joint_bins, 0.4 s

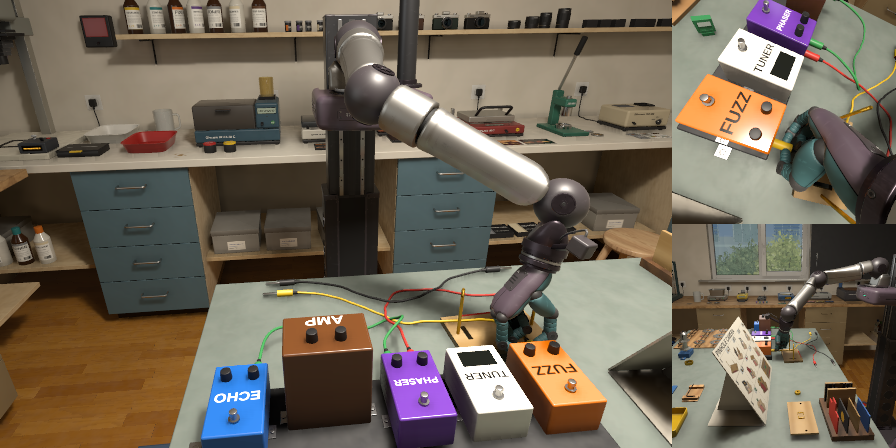R joints 4 103 69 55 72 -74 -18, 633 197 35, 30 33 -89, -7 -93 -37, 0, tips 15 36 105, 18 57 108, 7 45 63, -10 42 56, -22 42 51. Torso joints 906. Base. Camera 1134 -158 499, -91 8 -41, 10 100 -1

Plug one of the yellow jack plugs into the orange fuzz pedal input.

132 127 127 137 126 129 133 0 128 128 128 128 128 128 128 128 128 128 128 128 128 128 128 128 128 128 128
